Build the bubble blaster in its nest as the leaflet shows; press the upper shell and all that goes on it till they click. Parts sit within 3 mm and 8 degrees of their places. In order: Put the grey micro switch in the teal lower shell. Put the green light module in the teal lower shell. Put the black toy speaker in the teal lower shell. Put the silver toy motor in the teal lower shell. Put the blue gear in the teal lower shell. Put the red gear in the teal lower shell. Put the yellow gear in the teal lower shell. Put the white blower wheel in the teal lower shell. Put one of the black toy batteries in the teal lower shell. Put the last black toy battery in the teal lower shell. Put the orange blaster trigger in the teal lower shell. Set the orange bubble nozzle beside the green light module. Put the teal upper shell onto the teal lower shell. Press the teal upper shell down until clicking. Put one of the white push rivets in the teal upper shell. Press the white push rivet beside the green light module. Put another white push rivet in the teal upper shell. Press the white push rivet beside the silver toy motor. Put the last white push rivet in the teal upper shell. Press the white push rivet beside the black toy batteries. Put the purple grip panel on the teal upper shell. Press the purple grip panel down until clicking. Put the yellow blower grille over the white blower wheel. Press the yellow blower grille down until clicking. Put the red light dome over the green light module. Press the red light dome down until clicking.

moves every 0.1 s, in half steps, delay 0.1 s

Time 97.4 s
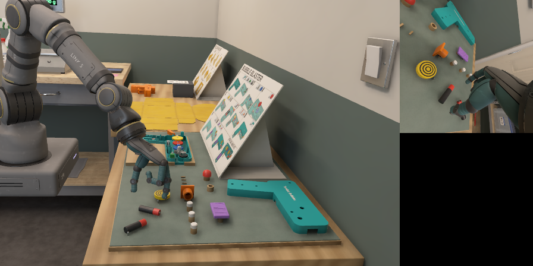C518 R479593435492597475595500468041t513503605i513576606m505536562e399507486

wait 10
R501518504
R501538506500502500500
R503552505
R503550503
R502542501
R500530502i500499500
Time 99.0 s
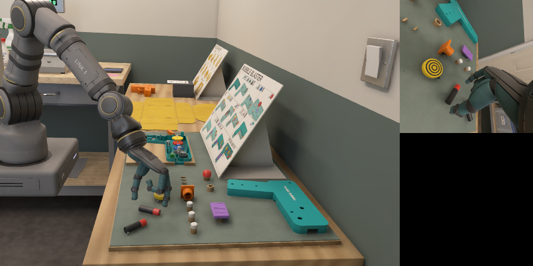C518 R480599435492597475594500467041t513503605i513576606m505536562e403508486

R500520502t500502500i500497500
R500512500
Rt500502500i500497500
Rt500502500i500497500
Ri500497500
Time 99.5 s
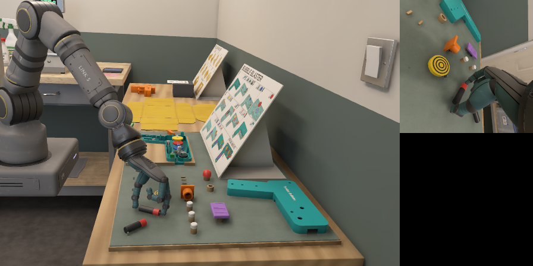C518 R479603436492597475594500467038t513505605i513573606m505536562e405509486

Rt500502500i500496500
Rt500502500i500496500
Rt500502500i500496500
Rt500503500i500495500
Rt500499500i500499500
Rt500503500i500496500m500500499
Rt501508500i501492499m500500497
R500496500t501511499i501490498
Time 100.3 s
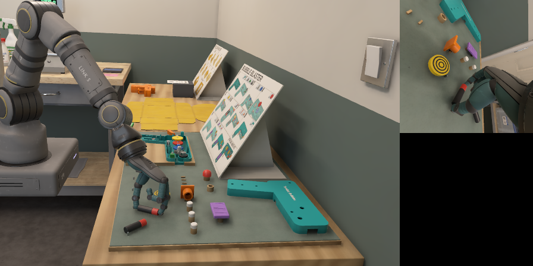C518 R479603436492597475594500467033t512506605i513567606m505536562e406509486

R500476500m500500497
R501454504t501512499i501489499m500500497
R502432516i501489499
R501422537500498502500t500511499m500500497
R499436579500496502500
